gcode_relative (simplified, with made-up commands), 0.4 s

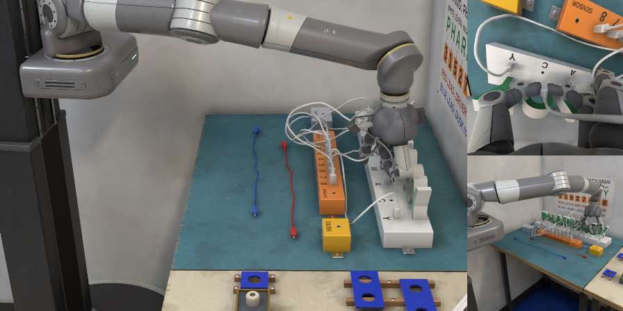R 798 -117 900, 3 9 -100, -36 93 7, 6, tips 0 -17 157, 30 96 176, 0 12 159, -30 95 176. Base. Camera 751 -1593 1660, -18 88 -44, 98 19 -3

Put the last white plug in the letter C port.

G91 G1 X0.1 Y-1.0 Z-22.8 A0.0 B0.0 C0.0 S0.0
